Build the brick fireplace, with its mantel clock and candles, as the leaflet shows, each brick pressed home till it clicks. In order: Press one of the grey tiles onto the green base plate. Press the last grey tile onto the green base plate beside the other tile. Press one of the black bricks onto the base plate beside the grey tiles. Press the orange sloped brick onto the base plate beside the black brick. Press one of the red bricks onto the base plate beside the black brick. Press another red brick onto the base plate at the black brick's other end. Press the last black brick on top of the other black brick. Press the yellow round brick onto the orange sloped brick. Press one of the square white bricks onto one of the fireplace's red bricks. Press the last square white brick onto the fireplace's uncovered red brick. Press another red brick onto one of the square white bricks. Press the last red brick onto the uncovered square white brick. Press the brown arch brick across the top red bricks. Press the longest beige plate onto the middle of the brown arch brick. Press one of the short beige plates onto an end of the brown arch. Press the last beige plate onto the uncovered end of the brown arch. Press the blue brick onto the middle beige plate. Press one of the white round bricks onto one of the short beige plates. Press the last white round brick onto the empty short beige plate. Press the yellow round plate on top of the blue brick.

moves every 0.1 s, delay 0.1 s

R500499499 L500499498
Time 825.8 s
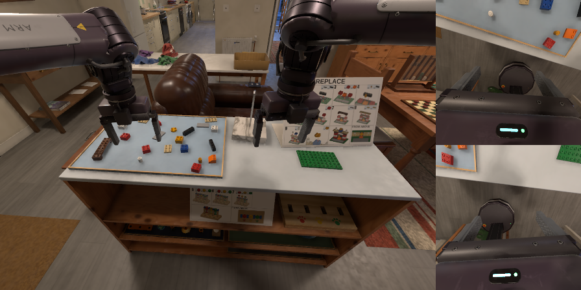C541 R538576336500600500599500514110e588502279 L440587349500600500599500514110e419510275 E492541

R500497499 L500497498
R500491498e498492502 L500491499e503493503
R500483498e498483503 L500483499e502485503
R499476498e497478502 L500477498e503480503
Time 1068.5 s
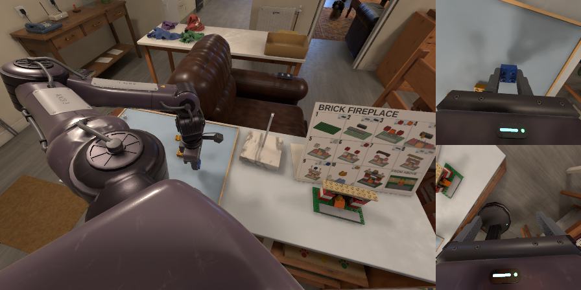C550 R630574230504600501552499414110e586499166 L481646342500600500491500400030e413551324 E554550

L553490486500502500500
L553490486500502500500
L552490486500502500500e555502532
L552491485500502500500e559498527
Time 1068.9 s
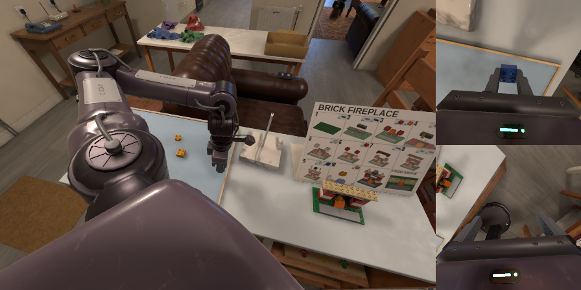C551 R629574230504600501552499414110e586499165 L505642336500600500488500401030e431554340 E554550

L553491486500502499500e561495522
Re501500503 L553491486500503499500e561488515
L553490485e564479508
L552489486500502500500e563474502
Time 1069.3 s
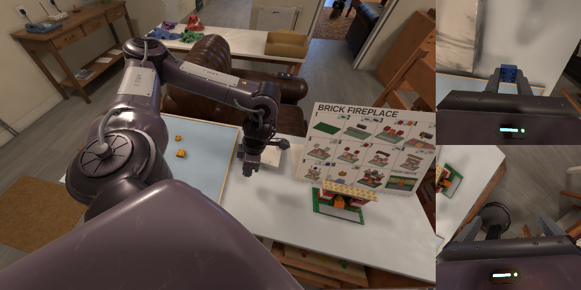C551 R629574230504600501552499414110e586499165 L528639331500600500484500401030e457551349 E554550

L552490486500502500500e562472495
L552490487500502499500e558476489
L552490487500503499500e554485486
L551490486
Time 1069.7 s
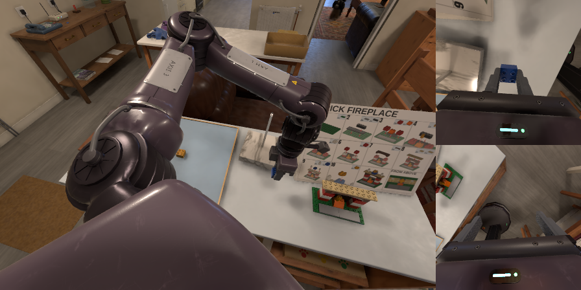C550 R629574229504600501552499414110e585499165 L552634325500600500481500402030e483540348 E554550

L552490486500502499500
L552491487500502500500
L552491486500502500500e550494469
L552490486501503499500e547490464
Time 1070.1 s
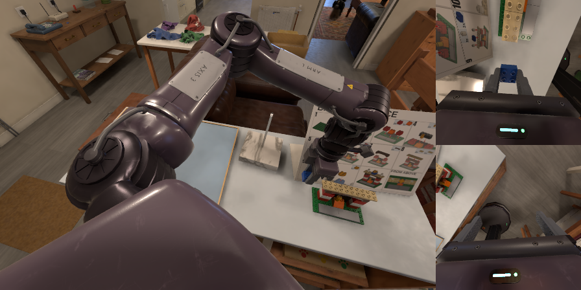C551 R629574229504600501552499414110e585499165 L575631320499600499478499402030e505538340 E554550

L551490487e544495461
L549492488500502499500e543503458
L542497490500502499500
L533502492
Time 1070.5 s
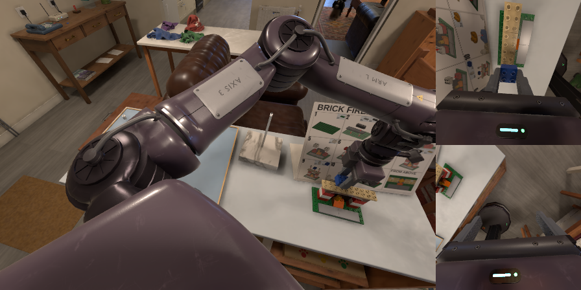C550 R629574229504600501552499414110e585499165 L598627314499600500474499403030e524536324 E554550

L519505496500501499500
L507506499
L500504500
hold
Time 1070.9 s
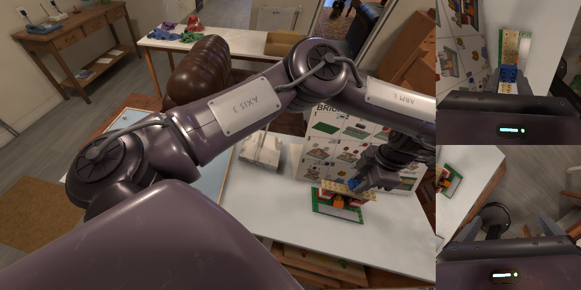C550 R629575230504600501552499414110e585499165 L606630313500600500473500404030e532540314 E554550

hold
hold
hold
hold
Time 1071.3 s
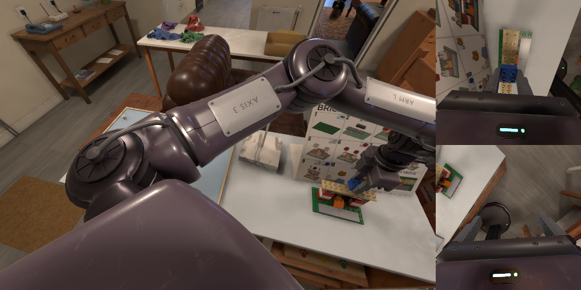C550 R629574229504600501552499414110e585499165 L606630313500600500473500404030e533540314 E554550

L497500501
L495500502
hold
hold
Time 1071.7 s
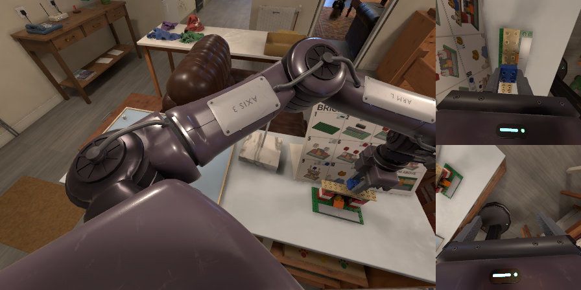C550 R629574230504600501552499414110e585499165 L605630313500600500473500404030e532540314 E554550

hold
L498500499
L498503499
L498507499
L498507500
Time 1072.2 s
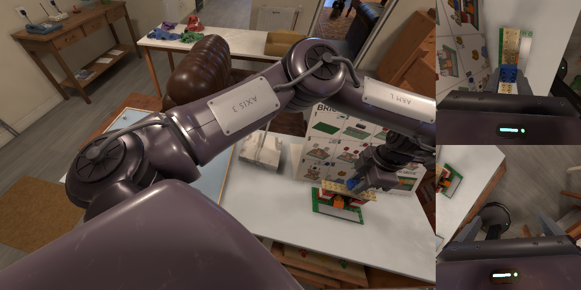C550 R629574229504600501552499414110e585499165 L605631313500600500473500404030e532540315 E554550

L498506500
L498504500
L498503500
L498502501
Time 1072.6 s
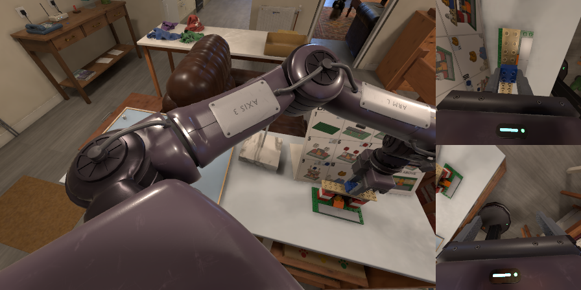C550 R629574229504600501552499414110e585499165 L605634313500600500473500404030e533542314 E554550

L498503500
L498506500
L498509500
L498510500
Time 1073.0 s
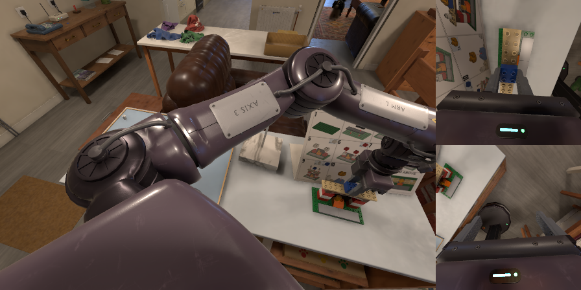C550 R629574230504600501552499414110e585499165 L606635313500600500473500404030e533543314 E554550

hold
hold
L498504500
L498501500500500500510
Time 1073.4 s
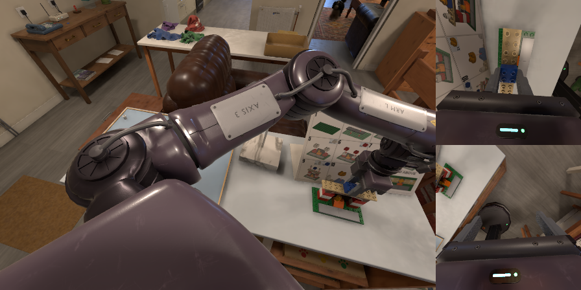C550 R629574230504600501552499414110e586499166 L606636313500600500473500404030e534544314 E554550

L498500500500500500507
hold
hold
hold
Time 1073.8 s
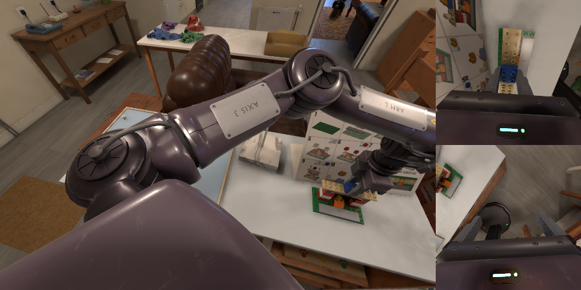C550 R629575230504600501552499414110e585499165 L606635313500600500473500404030e533543314 E554550

hold
hold
hold
L495485500
L489474501500500500493
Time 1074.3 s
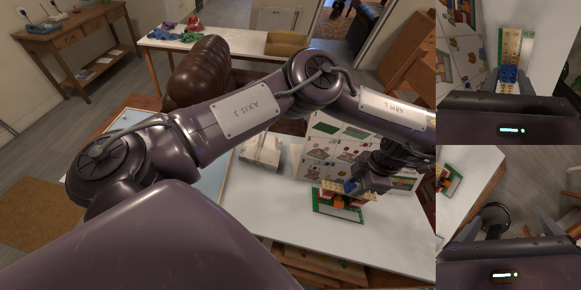C550 R629574229504600501552499414110e585499165 L605636313500600500473500404037e533543314 E554550

L472478504
L454488506e468483536
L445496508
L443502508
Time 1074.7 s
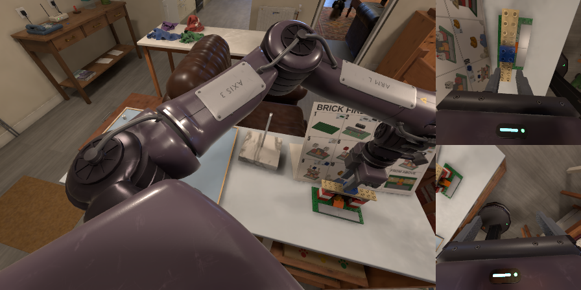C550 R629574230504600501552499414110e585499165 L594627314500600500473500404030e523535325 E554550

L444505507
L445506507
L445506507e461499521
L445505507
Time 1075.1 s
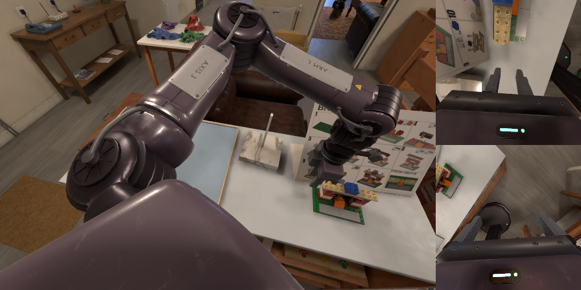C551 R629574229504600501552499414110e585499165 L570629317501600500473500404030e504534340 E554550

L445505507
L445505507
L445505508
L445505508
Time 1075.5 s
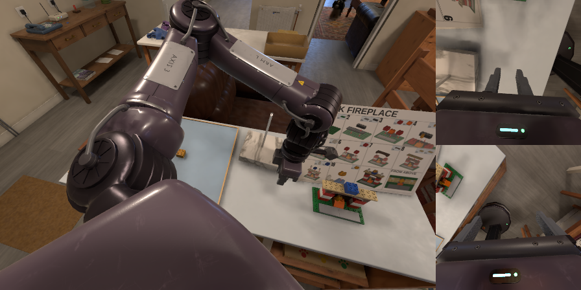C550 R629574229504600501552499414110e585499165 L547631320501600500473500404030e483535347 E554550

L445506508
L446506508e447511498
L446506508
L447506509
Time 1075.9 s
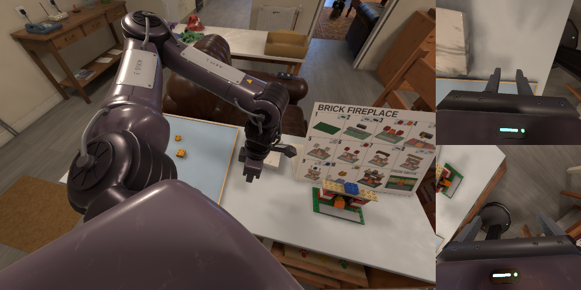C551 R629574229504600501552499414110e586499165 L523634324500600500473500404030e458540349 E554550

L446507510
L447508510
L448509511e441529463
L447509512e447514457
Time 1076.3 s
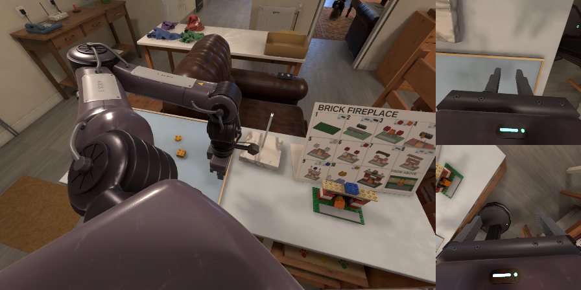C551 R629574230504600501552499414110e586499165 L500637328501600500473500404030e429553338 E554550

L446508511e452500453
L445506510e461489452
L447505508e468478453
L446505506e476468455
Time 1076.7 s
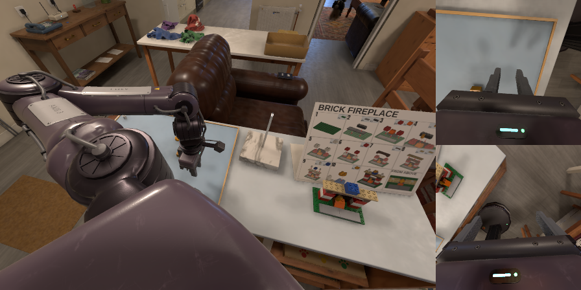C550 R630574230504600501552499414110e586499165 L477641333500600500473500404030e407555317 E554550

L446504505e482469456
L446502504e486479455
L446501503e489487456
L445502502e493489461
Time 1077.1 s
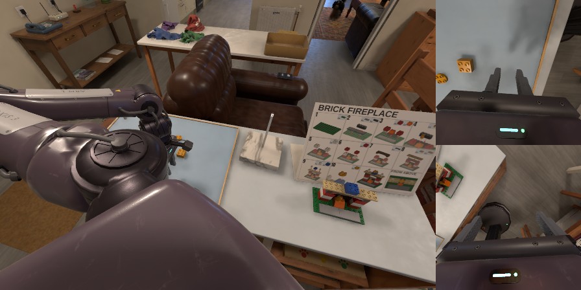C550 R630574230504600501552499414110e586499166 L453643335500600500473500404030e399543296 E554550

L446504501e496490467
L448505501
L456507501e502485489
L465509501e505480503
